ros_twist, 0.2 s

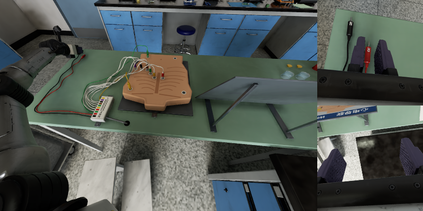R 584 -398 399, 37 21 -91, 50 -87 0, 94. L 515 872 55, 77 39 -50, 45 -89 0, 20. Camera 220 39 428, 47 31 -83, 55 -84 0

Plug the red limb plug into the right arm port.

right_twist: {linear: {x: 0.000, y: 0.000, z: 0.000}, angular: {x: 0.00, y: 0.00, z: 0.00}}
right_gripper: {position: 0.094}
left_twist: {linear: {x: -0.001, y: -0.001, z: -0.001}, angular: {x: 0.00, y: 0.00, z: 0.00}}
left_gripper: {position: 0.020}
